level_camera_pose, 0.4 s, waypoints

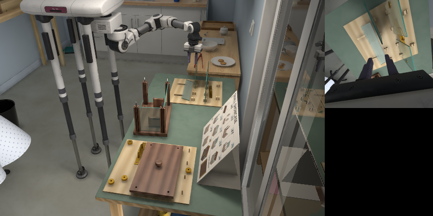R 189 737 1689, 0 100 0, 92 0 -38, 34. Base. Camera 965, -1 55 84, 100 1 0
R547684672500600500592500462034 B500500500

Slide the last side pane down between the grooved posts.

R557688690500600500598500480034
